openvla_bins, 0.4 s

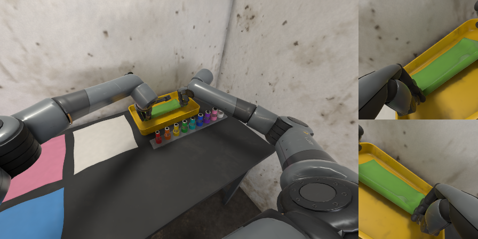R 18 -82 774, -6 74 67, -51 -60 62, 0, tips 13 48 118, 23 42 122, 6 61 122, -13 48 119. L -156 -11 700, 2 70 71, 53 60 -61, 0, tips 12 -47 119, 23 -41 121, 6 -61 122, -13 -48 121. Base. Camera 1311, 0 -74 -68

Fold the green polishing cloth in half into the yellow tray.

133 139 128 125 130 127 0 128 128 128 128 128 128 128 128 128 128 128 128 132 139 129 125 129 127 0 128 128 128 128 128 128 128 128 128 128 128 128 128 128 128
